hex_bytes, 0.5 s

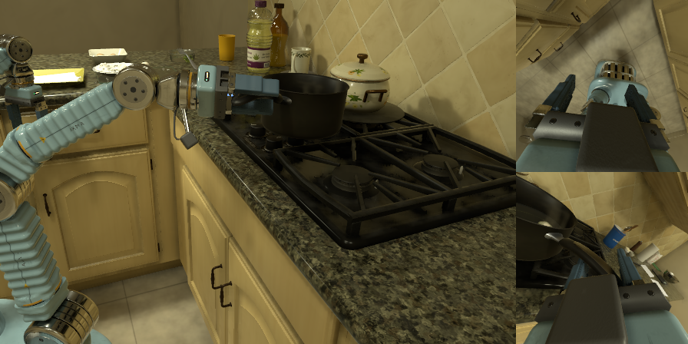R 26 204 698, 100 7 7, 10 -73 -68, 55. L -646 444 1133, 0 100 0, 93 0 -35, 94. Camera 1311, 2 45 89, 100 -4 0

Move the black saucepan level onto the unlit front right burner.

4BDB379D670F71A80ED72801805800800800800000
